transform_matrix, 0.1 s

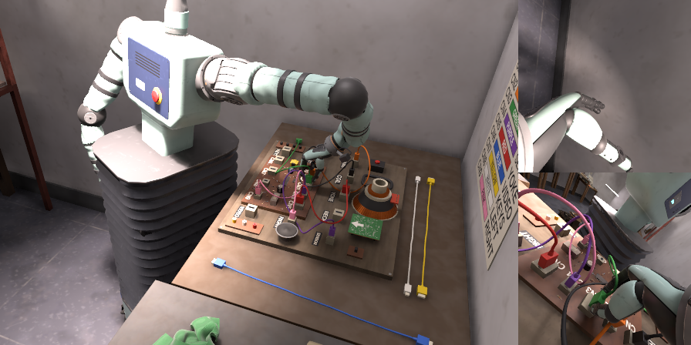R 251 -354 862, -12 -1 -99, -49 87 5, 8, tips 12 25 104, 13 52 105, 5 37 53. L 52 304 646, 94 1 35, -27 -61 74, 81, tips 13 10 103, 18 -89 104, 3 -90 105. Base. Camera -593 -1050 1613, 56 61 -56, 76 -65 4
right matrix: -0.867 -0.485 -0.117 0.251 -0.487 0.873 -0.014 -0.354 0.109 0.045 -0.993 0.862; gripper: 0.008; thumb: 0.012 0.025 0.104; index: 0.013 0.052 0.105; middle: 0.005 0.037 0.053
left matrix: -0.222 -0.272 0.936 0.052 0.791 -0.612 0.010 0.304 0.570 0.742 0.352 0.646; gripper: 0.081; thumb: 0.013 0.010 0.103; index: 0.018 -0.089 0.104; middle: 0.003 -0.090 0.105
base: 0.000 0.000 0.000

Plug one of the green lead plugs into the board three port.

right matrix: -0.870 -0.477 -0.124 0.250 -0.484 0.874 0.035 -0.356 0.092 0.091 -0.992 0.855; gripper: 0.000; thumb: 0.017 0.056 0.089; index: 0.020 0.021 0.088
left matrix: -0.222 -0.271 0.936 0.052 0.790 -0.613 0.010 0.303 0.572 0.742 0.351 0.646; middle: 0.003 -0.089 0.105
